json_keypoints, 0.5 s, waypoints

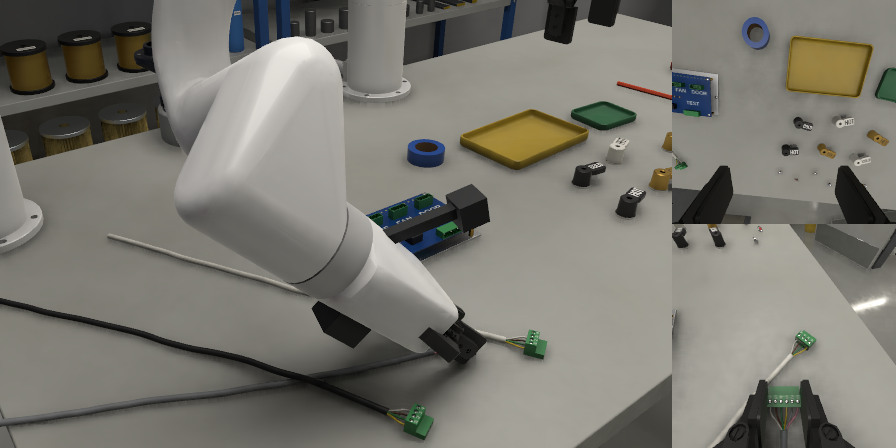R 559 -104 29, 29 66 -70, 91 -41 0, 30. L 458 242 215, 0 0 -100, 0 100 0, 89. Camera 823 -500 429, -61 59 -53, 69 72 0
{"right": {"points": [523.5, -182.4, 112.5, 536.0, -93.5, 29.1, 581.6, -114.0, 29.0]}, "left": {"points": [458.2, 241.8, 335.0, 458.3, 296.3, 215.0, 458.2, 187.3, 215.0]}}

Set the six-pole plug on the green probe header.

{"right": {"points": [594.2, -27.5, 223.4, 615.6, 43.3, 128.4, 634.4, 35.6, 129.0]}, "left": {"points": [458.3, 241.6, 335.0, 458.3, 296.1, 215.0, 458.3, 187.1, 215.0]}}
